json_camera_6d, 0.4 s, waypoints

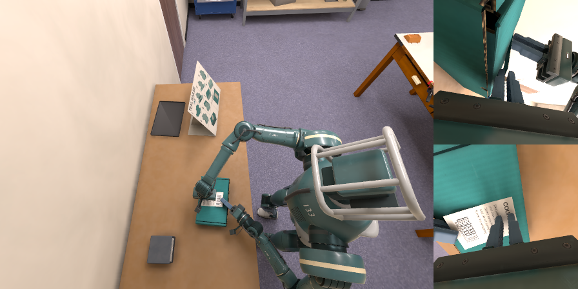R -60 286 1028, -1 46 89, -99 -9 3, 11. L 34 295 1013, -71 -52 47, -23 -46 -86, 6. Base. Camera 1135, -3 -47 -88
{"right": {"position": [-0.060, 0.286, 1.028], "rotation": [-0.099, 0.880, -0.464, -0.995, -0.094, 0.034], "gripper": 0.011}, "left": {"position": [0.034, 0.295, 1.013], "rotation": [-0.663, 0.718, -0.210, -0.228, -0.461, -0.858], "gripper": 0.006}, "base": [0.000, 0.000, 0.000]}

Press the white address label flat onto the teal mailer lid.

{"right": {"position": [-0.058, 0.290, 1.037], "rotation": [-0.097, 0.880, -0.465, -0.995, -0.092, 0.034], "gripper": 0.011}, "left": {"position": [0.067, 0.316, 0.984], "rotation": [-0.666, 0.718, -0.205, -0.232, -0.460, -0.857], "gripper": 0.008}, "base": [0.000, 0.000, 0.000]}
